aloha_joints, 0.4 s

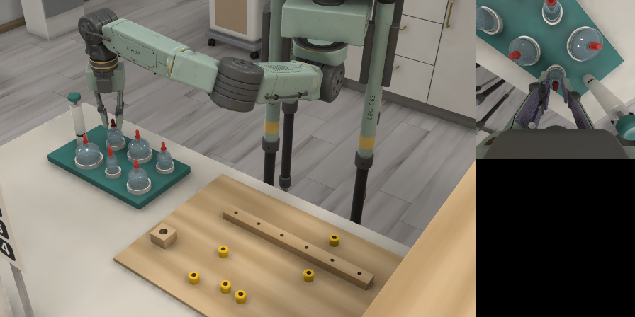R joints 14 110 83 93 70 96 51, 457 -465 102, 0 0 -100, 34 -94 0, 21. Torso joints 617. Camera 1576 190 883, -78 -23 -58, -28 96 0
[0.250, 1.914, 1.449, 1.620, 1.220, 1.669, 0.882, 0.18, 0.617]

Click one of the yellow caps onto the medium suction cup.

[0.212, 1.952, 1.398, 1.600, 1.180, 1.719, 0.916, 0.18, 0.617]
